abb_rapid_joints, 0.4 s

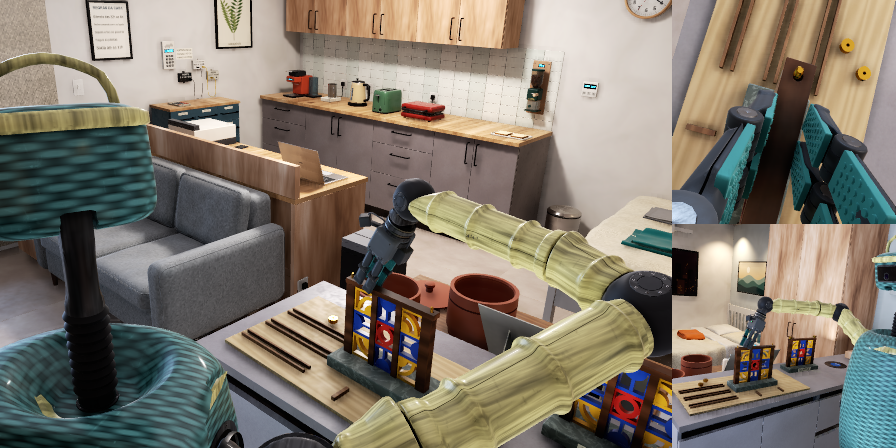R joints 126 59 66 109 113 66 -10, 728 -246 252, 24 36 -90, 82 -57 -1, 23. Torso joints 691. Base. Camera -429 -320 821, 93 12 -36, 15 -99 4
MoveAbsJ [125.7,59.3,65.6,109.4,113.5,66.0,-9.9], vmax, fine, tool0;
g_MoveTo 22.7;
Set_torso [690.9];
Set_base [0.0,0.0,0.0];

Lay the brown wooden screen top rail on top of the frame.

MoveAbsJ [125.6,59.3,65.6,109.3,113.5,66.0,-10.0], vmax, fine, tool0;
g_MoveTo 49.9;
